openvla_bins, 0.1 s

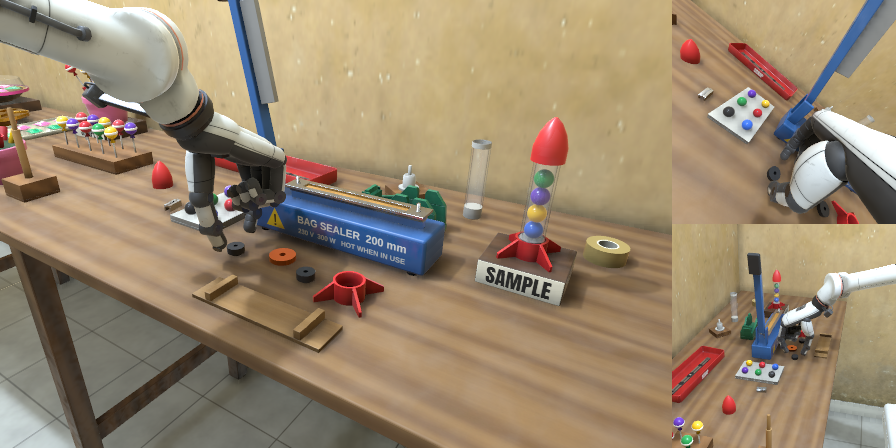R -151 7 697, 0 91 42, 53 -36 77, 26, tips 21 33 177, 22 99 178, 9 62 105, -14 57 94, -31 56 84. Base. Camera 344, 0 -91 -42

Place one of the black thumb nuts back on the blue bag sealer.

128 132 130 128 128 128 47 128 128 128 128 128 128 128 128 128 128 128 128 128 128 128 128 128 128
